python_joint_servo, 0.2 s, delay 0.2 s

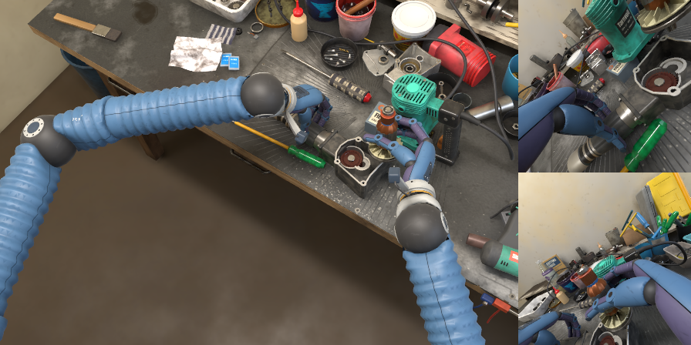R joints 81 46 -60 100 -126 36 -75, 900 -117 168, 30 91 -30, 95 -31 0, 38, tips 15 15 146, 23 68 143, 6 69 143, -11 72 138. L joints 96 29 -77 86 62 -75 49, 898 54 38, -2 -4 -100, -99 16 1, 49, tips 16 -9 145, 22 -73 143, 6 -73 143, -10 -70 137. Torso joints 238. Camera 355 -340 1109, 32 35 -88, 58 -81 -11
right.servo_j([1.413, 0.811, -1.047, 1.753, -2.206, 0.625, -1.302])
right.gripper.move(0.038)
right.move_thumb(0.015, 0.015, 0.146)
right.move_index(0.023, 0.068, 0.143)
right.move_middle(0.006, 0.069, 0.143)
right.move_ring(-0.011, 0.072, 0.138)
left.servo_j([1.674, 0.507, -1.337, 1.509, 1.080, -1.314, 0.854])
left.gripper.move(0.049)
left.move_thumb(0.016, -0.009, 0.145)
left.move_index(0.022, -0.073, 0.143)
left.move_middle(0.006, -0.073, 0.143)
left.move_ring(-0.010, -0.070, 0.137)
torso.move(0.238)

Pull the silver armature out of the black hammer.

right.servo_j([1.566, 0.826, -1.144, 1.723, -2.053, 0.853, -1.520])
right.gripper.move(0.023)
right.move_thumb(0.017, 0.049, 0.143)
right.move_index(0.020, 0.043, 0.134)
right.move_middle(0.005, 0.052, 0.136)
right.move_ring(-0.010, 0.065, 0.136)
left.servo_j([1.674, 0.507, -1.335, 1.512, 1.069, -1.318, 0.878])
left.gripper.move(0.054)
left.move_thumb(0.017, -0.005, 0.144)
left.move_index(0.022, -0.078, 0.143)
left.move_middle(0.006, -0.077, 0.143)
left.move_ring(-0.010, -0.076, 0.137)
